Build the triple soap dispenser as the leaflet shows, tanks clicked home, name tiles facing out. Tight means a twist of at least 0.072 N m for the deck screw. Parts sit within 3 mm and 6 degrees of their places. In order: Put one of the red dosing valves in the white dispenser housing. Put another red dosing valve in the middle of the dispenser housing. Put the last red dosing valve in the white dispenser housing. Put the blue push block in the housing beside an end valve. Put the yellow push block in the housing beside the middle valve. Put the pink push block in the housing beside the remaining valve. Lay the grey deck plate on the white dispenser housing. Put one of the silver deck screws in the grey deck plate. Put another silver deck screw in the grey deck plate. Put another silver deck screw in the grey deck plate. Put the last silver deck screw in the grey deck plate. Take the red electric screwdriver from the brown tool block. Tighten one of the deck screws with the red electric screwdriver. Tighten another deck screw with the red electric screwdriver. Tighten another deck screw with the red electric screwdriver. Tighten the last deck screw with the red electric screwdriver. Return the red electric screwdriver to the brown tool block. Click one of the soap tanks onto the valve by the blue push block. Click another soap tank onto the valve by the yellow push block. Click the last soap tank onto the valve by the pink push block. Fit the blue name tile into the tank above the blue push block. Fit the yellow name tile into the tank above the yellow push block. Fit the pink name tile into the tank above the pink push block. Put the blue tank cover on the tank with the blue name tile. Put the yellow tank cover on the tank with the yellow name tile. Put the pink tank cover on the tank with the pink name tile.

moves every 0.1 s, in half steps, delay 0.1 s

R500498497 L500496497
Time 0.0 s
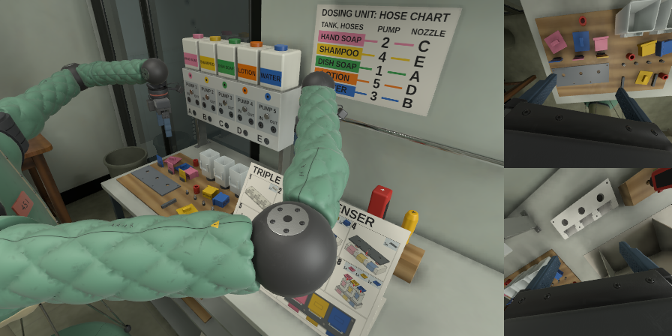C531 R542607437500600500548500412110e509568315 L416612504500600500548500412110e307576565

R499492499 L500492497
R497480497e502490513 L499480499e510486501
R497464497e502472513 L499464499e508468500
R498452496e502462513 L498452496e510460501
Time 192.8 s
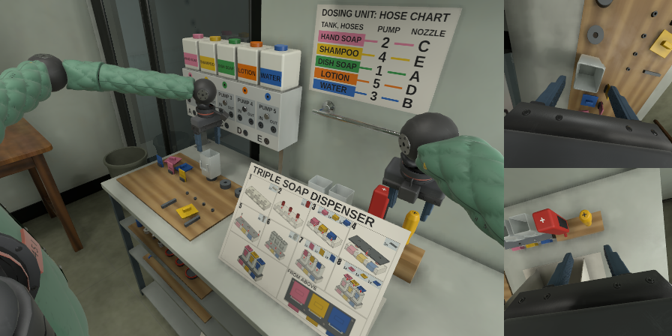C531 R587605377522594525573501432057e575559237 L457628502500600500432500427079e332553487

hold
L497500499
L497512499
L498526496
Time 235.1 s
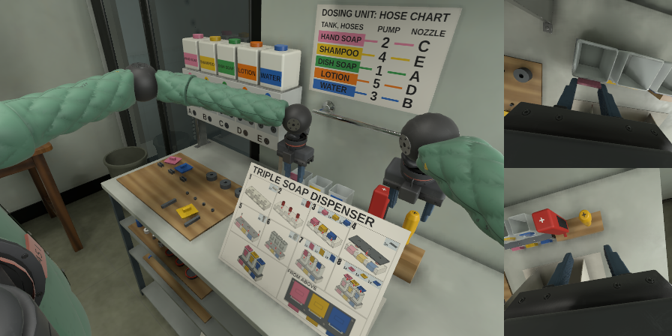C531 R587605377522594525573501432057e575559237 L534633452504600504573500432039e409558478

L497508499499500503500e518510492
L497508499497500504500e522506490
L497508499e518512492
L498508501496500502500
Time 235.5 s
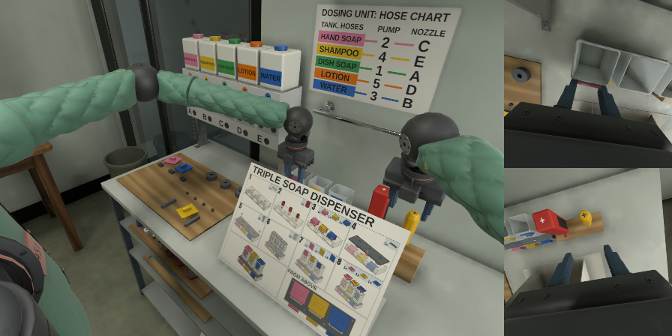C531 R587605377522594525573501432057e575558237 L534636452502600503573500432039e411558478

L498506501
L498506501498502501500
L498502501
L498498501500500500500
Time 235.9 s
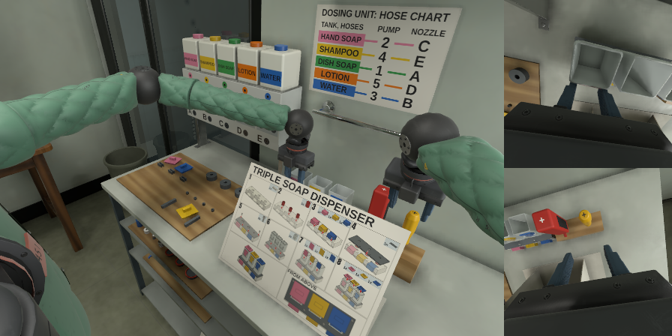C531 R587605377522594525573501432057e575558237 L535638452501600501573500431039e411560478

hold
hold
L496498500500500500511
hold
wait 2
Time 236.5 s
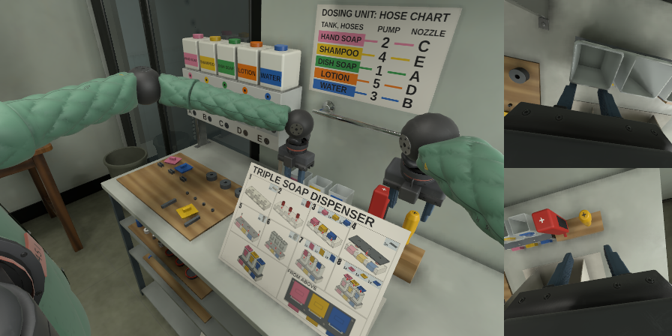C531 R587605377522594525573501432057e575558237 L534638452500600501573500432047e411560477

L495488496
L491472491
L485460490
L484460493500498500500
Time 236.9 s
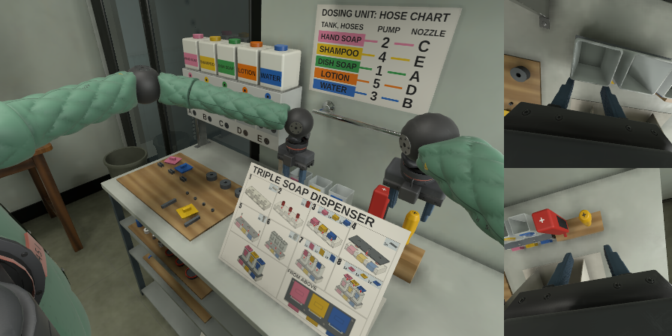C531 R587605377522594525573501432057e575558237 L534635451500600501573500432050e411559478

L475466505500492500500
L454468525500482500500e470486512
L429472546500472500500e439486522
L408478557500464500500e423494526
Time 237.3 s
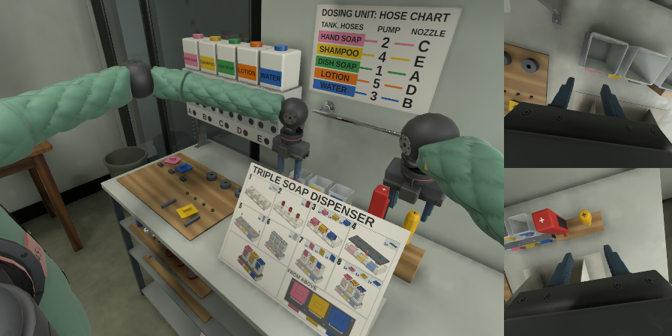C531 R587605377522594525573501432057e575558237 L528628453500600501578500437050e404555480

L398488563498460501500e410502527
L397492566497458499500e408504523
L397498566500458500500e408504519
L398498563500458500500e407506514
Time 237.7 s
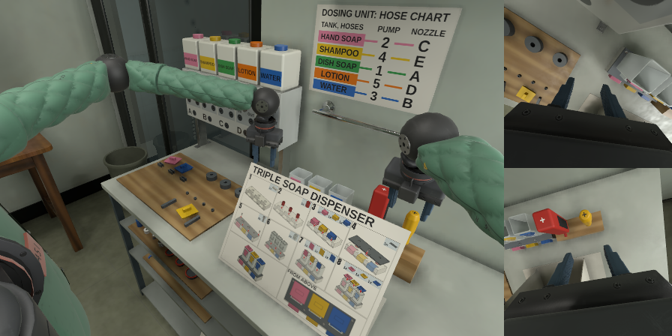C531 R587605377522594525573501432057e575558237 L507625466501600501593500463050e382553487

L394496565498456501500e406510511
L397496566498458501500e410508506
L397498566500458500500e410504502
L397498566500458500500
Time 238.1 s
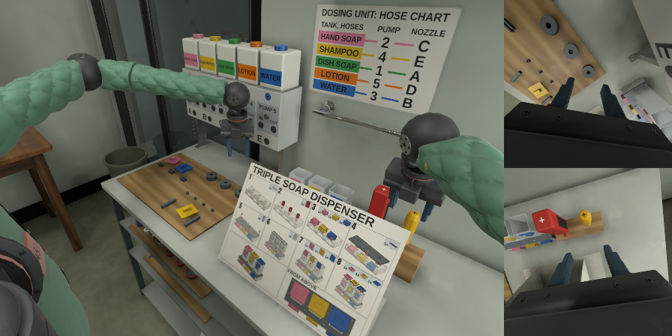C531 R587605377522594525573501432057e575558236 L484625481500600500600500495050e358553489

L394498565501458502500
L396498564499458503500e416508492
L397500566498458501500e421506489
L395500567500458500500e419510485
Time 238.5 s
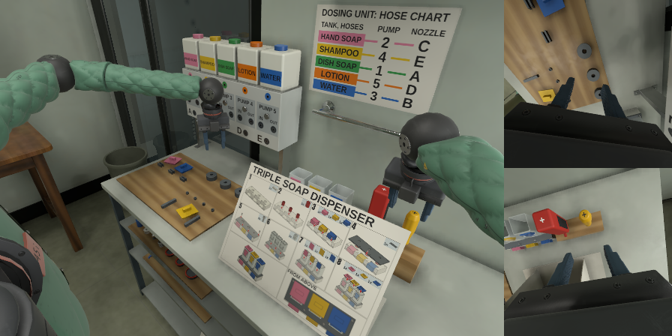C531 R587605377522594525573501432057e575558236 L462625495500600500596500527050e336554488

L399508565500458500503e430512484
L400520564500460500500e436512483
L408538557500462500500e443518483
L417560553500466500500
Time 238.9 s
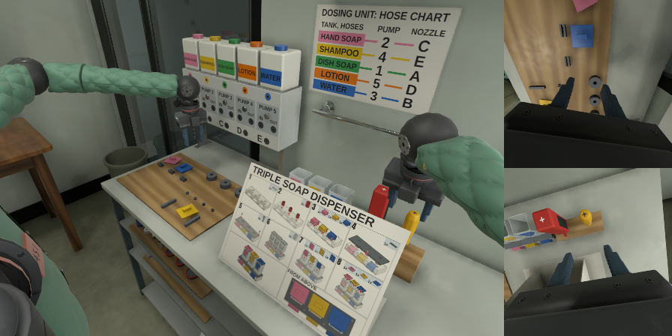C531 R587605377522594525573501432057e575559236 L439628510500600500583500556053e316556483

L437576539500474500500
L463576520501486502500
L481564511503494501500
L494540501502498499500
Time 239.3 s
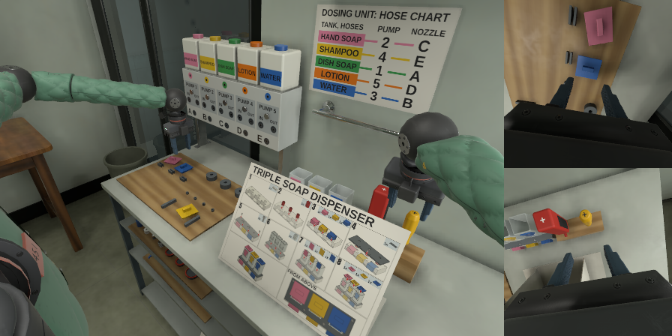C531 R587604377522594525573501432057e575559237 L425644519500600499570501572053e307561481

L499520498e517504506
hold
hold
hold
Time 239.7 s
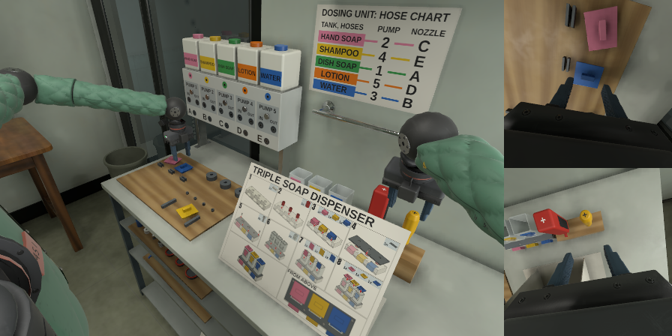C531 R587604377522594525573501432057e575558237 L424650520500600500569500572053e308563481

hold
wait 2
L501496497
hold
L501496497
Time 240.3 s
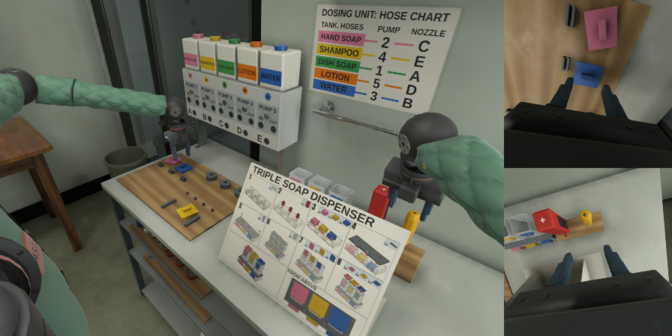C531 R587605377522594525573501432057e575558237 L425650520500600500569500572053e308563481

hold
hold
L499510498
L499526498
L499538498
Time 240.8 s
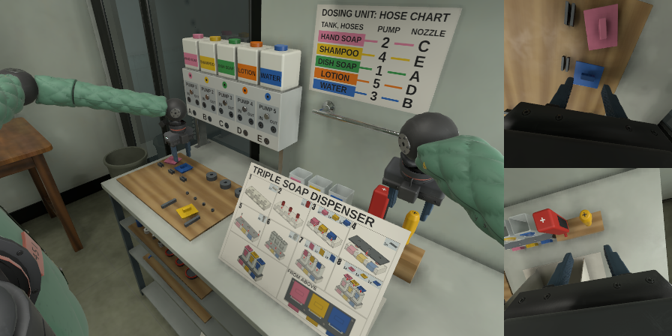C531 R587605377522594525573501432057e575558237 L425652520500600500569500572053e308563481

L499540498
L499532498
L498520496
L499506498
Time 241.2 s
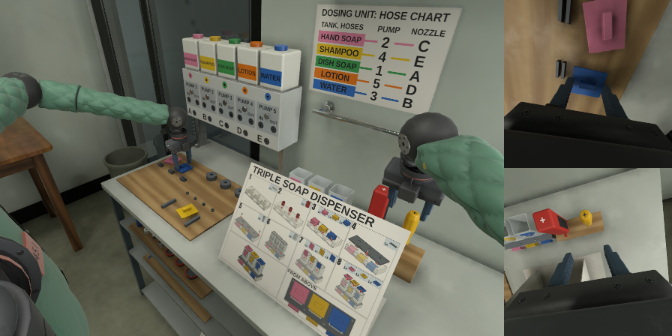C531 R587605377522594525573501432057e575558237 L425660520500600500569500572053e310566481

L499500498500500500460
L501498497500500500460
L501498497500500500460
L499496498500500500460
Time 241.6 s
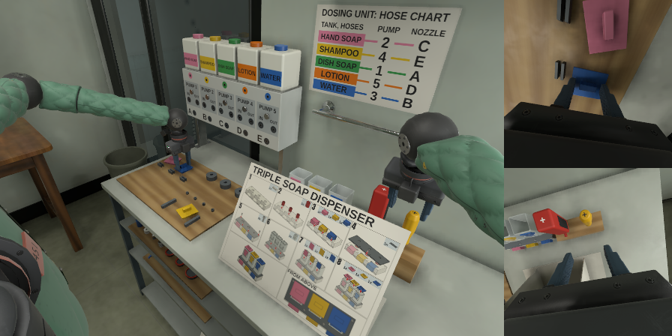C531 R587605377522594525573501432057e575558237 L425661520500600500569500572034e310567481

L499496498500500500490
L499496498500500500490
L499494498500500500490
L499476498
L501454497e509482504
